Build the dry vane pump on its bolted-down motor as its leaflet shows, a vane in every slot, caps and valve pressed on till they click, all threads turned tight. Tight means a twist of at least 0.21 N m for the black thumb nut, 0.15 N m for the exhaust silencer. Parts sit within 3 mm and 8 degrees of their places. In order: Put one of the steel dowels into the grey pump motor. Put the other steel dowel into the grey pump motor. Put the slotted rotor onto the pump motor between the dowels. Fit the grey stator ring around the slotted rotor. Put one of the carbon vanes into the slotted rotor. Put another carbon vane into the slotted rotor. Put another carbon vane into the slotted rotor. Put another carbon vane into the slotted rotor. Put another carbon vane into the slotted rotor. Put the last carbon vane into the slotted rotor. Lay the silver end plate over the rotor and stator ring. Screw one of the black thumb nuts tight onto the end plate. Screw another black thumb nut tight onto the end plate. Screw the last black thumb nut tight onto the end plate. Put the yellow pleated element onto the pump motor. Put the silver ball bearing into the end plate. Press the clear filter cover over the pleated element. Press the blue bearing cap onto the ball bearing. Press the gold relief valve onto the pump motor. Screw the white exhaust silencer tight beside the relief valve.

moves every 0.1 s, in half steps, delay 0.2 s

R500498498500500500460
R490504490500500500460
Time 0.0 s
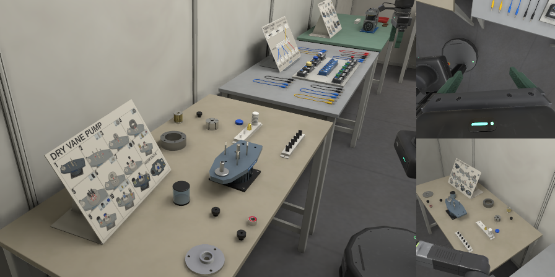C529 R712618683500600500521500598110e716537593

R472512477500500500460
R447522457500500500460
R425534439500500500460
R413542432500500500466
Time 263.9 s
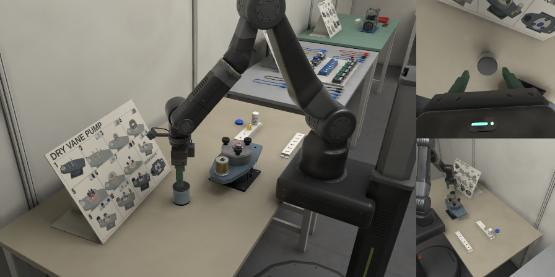C529 R478681500500600500500500600077e531547497

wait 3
R504516505
R503536508
R503550508
R503552503
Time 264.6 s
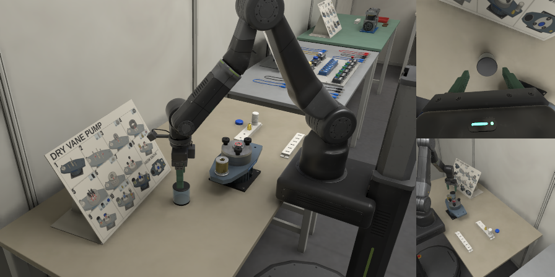C529 R478684501500600500500500600077e530547497

R503544501
R503532501
R503516501
hold
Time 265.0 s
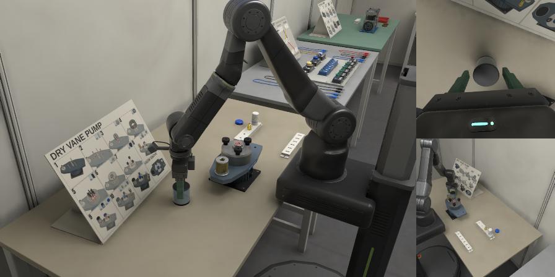C529 R478695501500600500500500600077e523554496

hold
R503498501500500500468
hold
hold
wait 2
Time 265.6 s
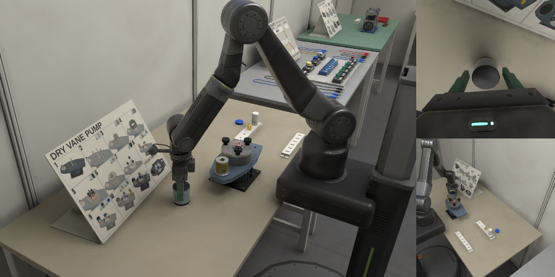C529 R478696501500600500500500600077e521555495

hold
hold
hold
R503478501
R504454501
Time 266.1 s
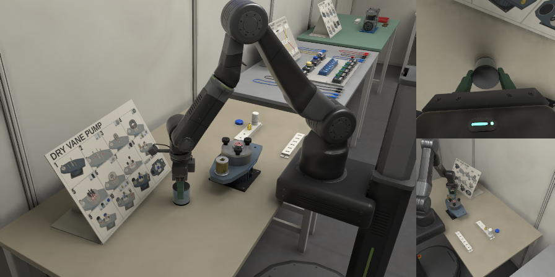C529 R478696501500600500500500600056e521555495

R509424501
R515402506
R525394511
R537398515500504500500
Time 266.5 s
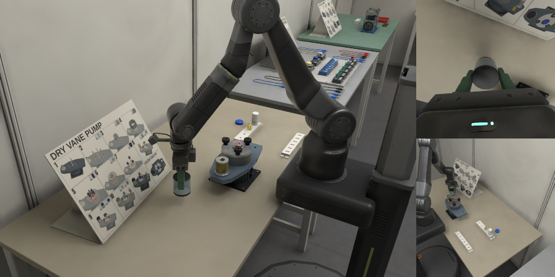C529 R480681502500600500500500600056e533546498

R558412522500524500500
R578430530499546498500
R593454536499552498500
R597476537502548499500
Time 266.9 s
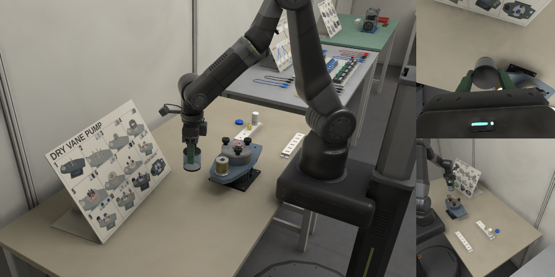C529 R489663506499600500513500599056e548536503

R583492533502540499500
R563504525499532498500
R539516514499518498500
R517520507
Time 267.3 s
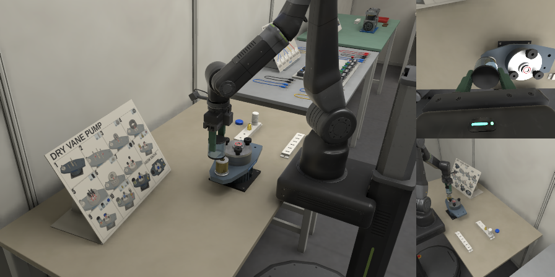C529 R510659514500600500548500588056e568529508

R505514502
hold
hold
hold
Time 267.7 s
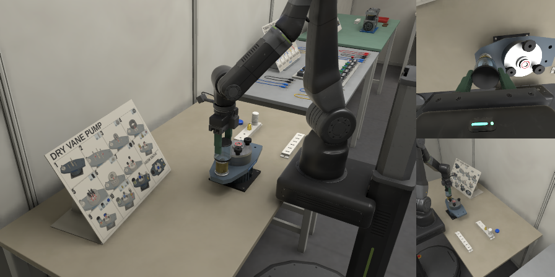C529 R512662515500600500550500587056e567529508

R501500502
R501504502
R501506502
R502508499
R502510499
R503510501
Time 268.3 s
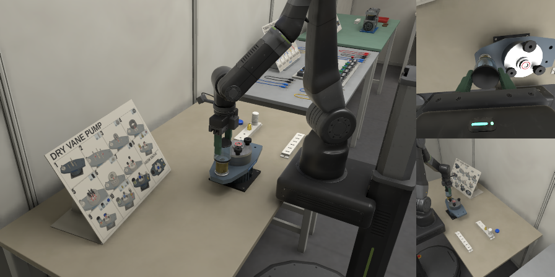C529 R512663515500600500550500587056e565529508

R503510501
R501510502
R501510502
R502510499
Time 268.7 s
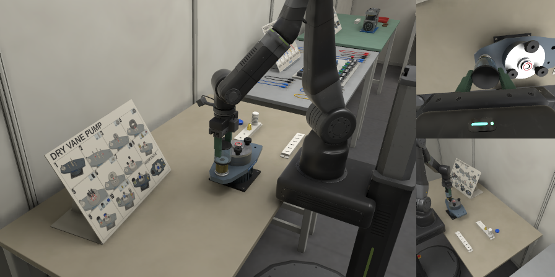C529 R512665515500600500550500587056e563530508

R502512499
R501512502
R501510502
R500508500
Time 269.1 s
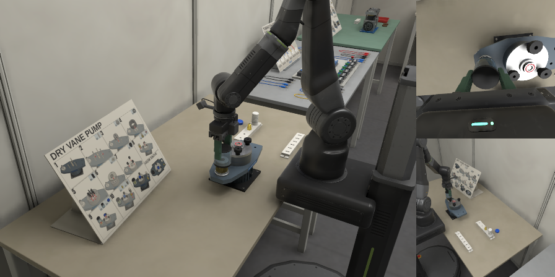C529 R512668515500600500550500587056e560531507

R502510499
R503510501
R501510502
R500510500
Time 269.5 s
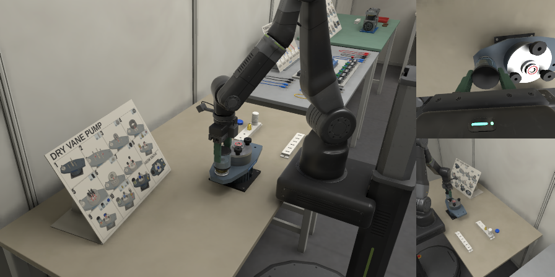C529 R512670515500600500550500587056e557532507

R502510499
R503510501
R503510501
R503510501
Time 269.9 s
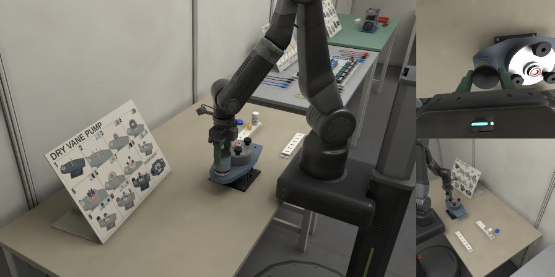C529 R512673515500600500550500587056e555533506

R502510499
R500510500
R501510502
R503510501
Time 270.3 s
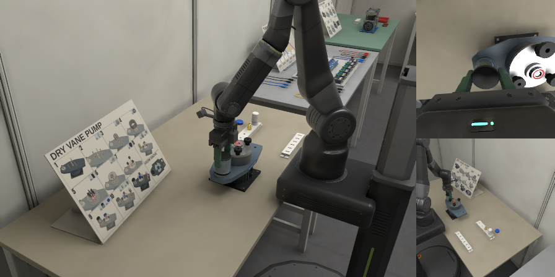C529 R512675515500600500550500587056e553534506

R503510501
R503516501
R503520501500500500500
R503520501
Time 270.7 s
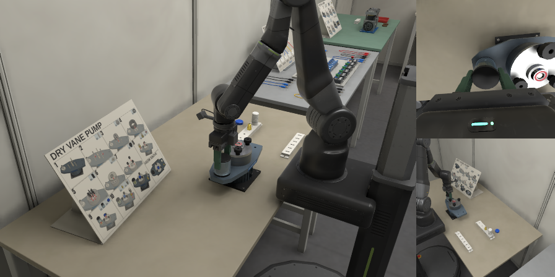C529 R512676515500600500550500587056e551535505

R500500500
hold
hold
hold
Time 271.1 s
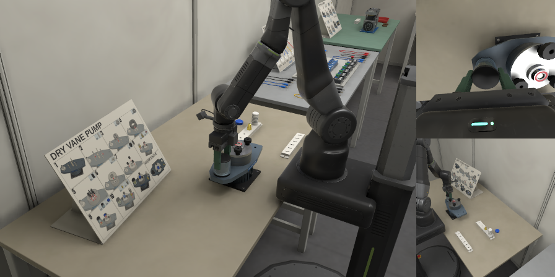C529 R512677515500600500550500587056e551535505

hold
hold
R503496501
R503494501
hold
hold
R503498501
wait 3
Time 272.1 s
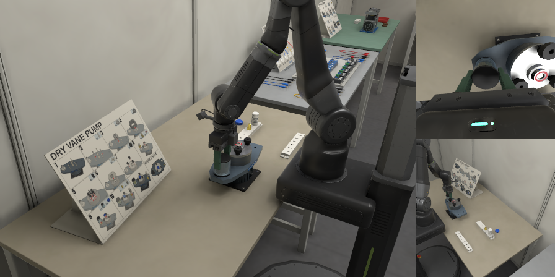C529 R512677515500600500550500587056e551535505

hold
hold
hold
hold
R503500501500500500513
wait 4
R500498500
R500492500
R502472499
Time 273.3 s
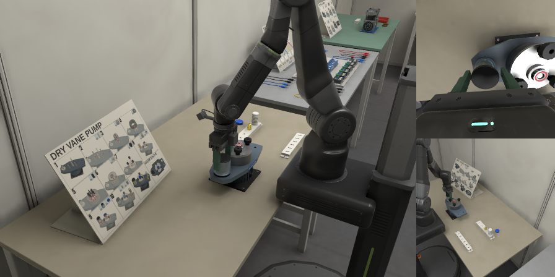C529 R512677515500600500550500587069e551535505

R504446505
R506422523
R509414545
R516440577500504500500
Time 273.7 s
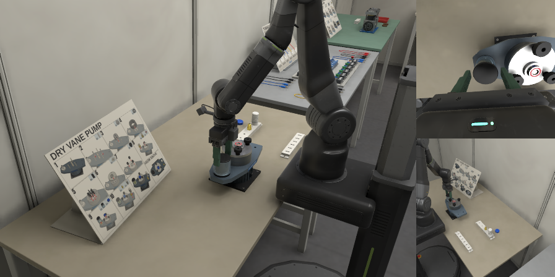C529 R512670515500600500550500587069e558532507

R521476605500510500489
R521504617500516500500
R522520619502518499500
R523530617502516499500
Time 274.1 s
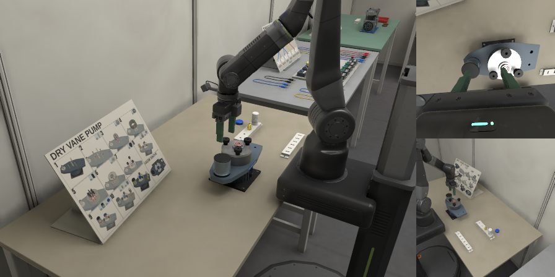C529 R515657534499600499554501584067e571528516

R522536615502514499500
R522540615502514499500
R522540615502514499500
R524540612502514499500
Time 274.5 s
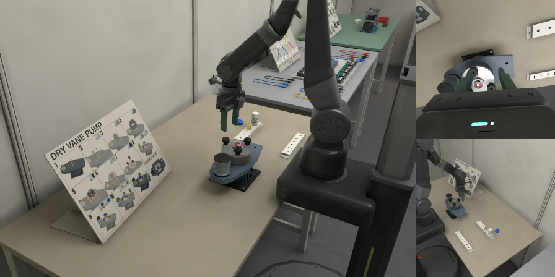C529 R519663556499600499563501578058e564530524

R524538612502514499500
R522538615502512499500
R522540615502512499500
R524540612502512499500
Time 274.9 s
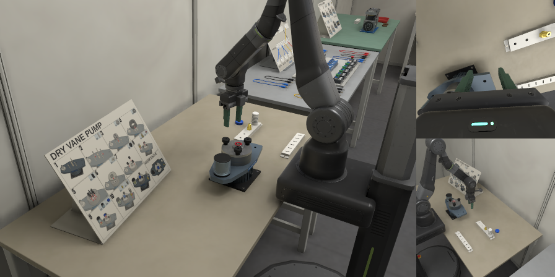C529 R524671581499600499571501570058e555536540

R524540612502512499500
R524540612502514499500
R524540612502514499500
R524538612502512499500
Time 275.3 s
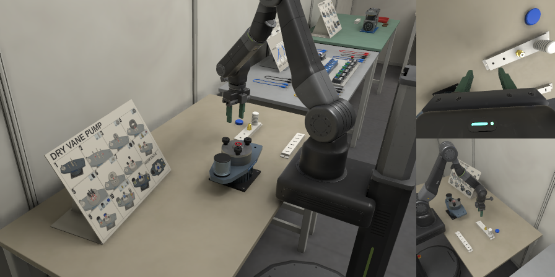C529 R529681610500600499578501562058e551548564

R523538611502512499500
R520536603502512499500
R518530589502510499500
R513520563502508499500
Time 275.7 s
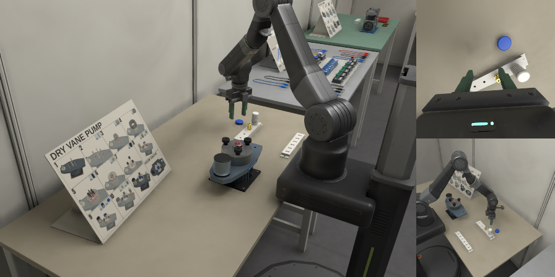C529 R534689635500600499584501555058e551561581

R508512535
R505504513503502501500
hold
hold
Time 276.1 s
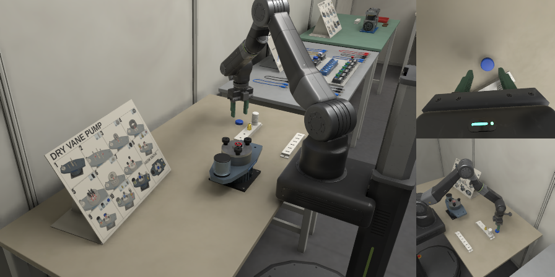C529 R536694647500600499586500551058e552566587

R499500498
hold
hold
hold
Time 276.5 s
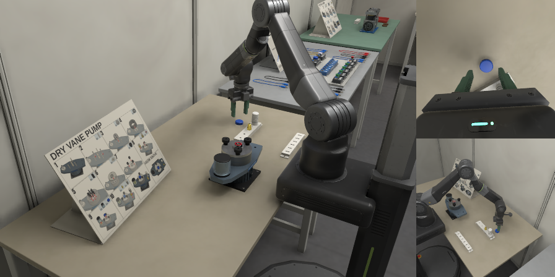C529 R536694648500600500586500550058e552567587

hold
R501498496
R500498494
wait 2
R499498498
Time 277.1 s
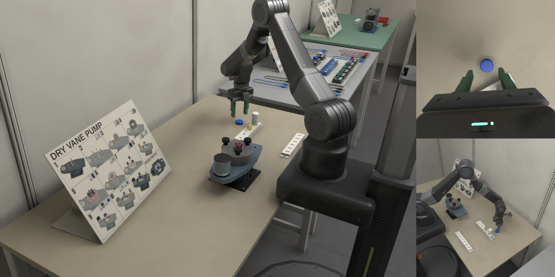C529 R536694647500600500586500550058e552566587

hold
R501504497
R504514499
R504528501
R503538501
R501536502
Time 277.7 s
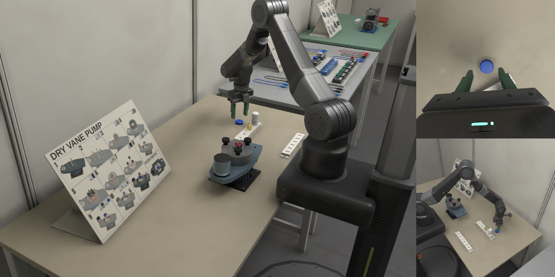C529 R536698647500600500586500550058e551569589

R502524499
R501512497
hold
hold
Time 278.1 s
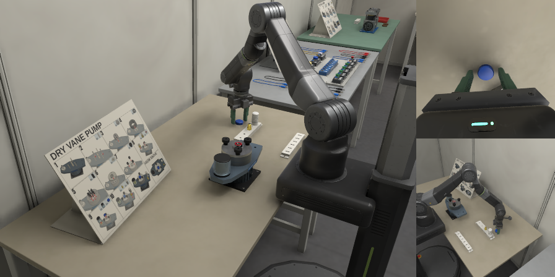C529 R537704648500600500586500550058e550573591

R501498497500500500468
hold
hold
R499498498
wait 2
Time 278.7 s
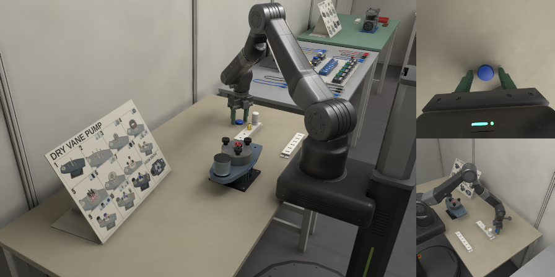C529 R537704648500600500586500550044e550573591

hold
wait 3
R501476491
R499452479502502499500
R495438442502514499500
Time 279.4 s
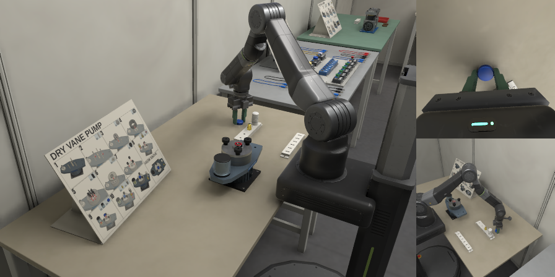C529 R537702647500600500586500550037e550571590

R490438410500524500500
R490444391500530500500
R490456383498534501500
R489460381498534501500
